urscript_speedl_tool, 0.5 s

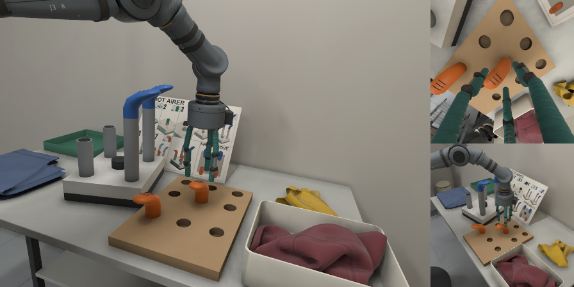R -12 307 688, 0 100 0, 32 0 95, 66. Base. Camera 430, 2 30 95, 100 -8 0

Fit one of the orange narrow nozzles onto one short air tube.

speedl(in_tool([-0.001, -0.001, 0.073, -0.01, -0.02, 0.00]), a=5)
rq_move(173)
set_base([0.000, 0.000, 0.000])
